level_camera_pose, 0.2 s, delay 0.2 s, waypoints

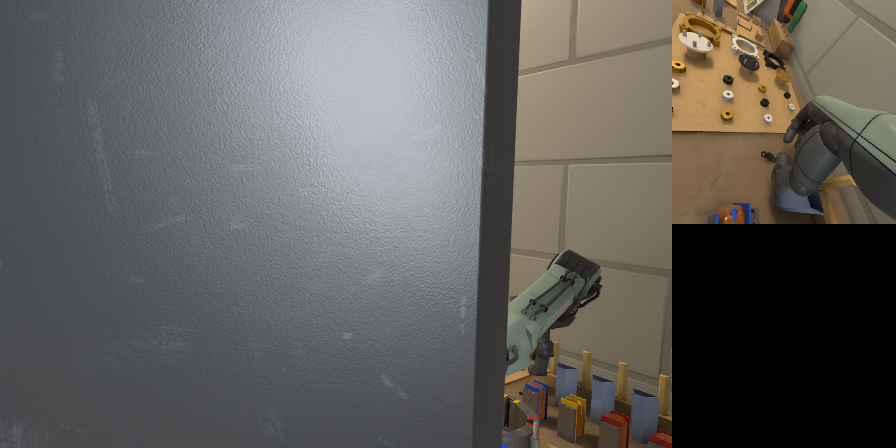R 409 388 932, 0 100 -1, 3 1 100, 8, tips 22 37 129, 23 76 130, 8 52 90, -13 48 80. Base. Camera 431, 0 9 100, 100 -1 0
R602597483500600499503501600008t500500500i500500500m500500500r500500500 B500500500

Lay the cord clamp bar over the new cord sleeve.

R602607483500600500504500600008i500500499 B500500499
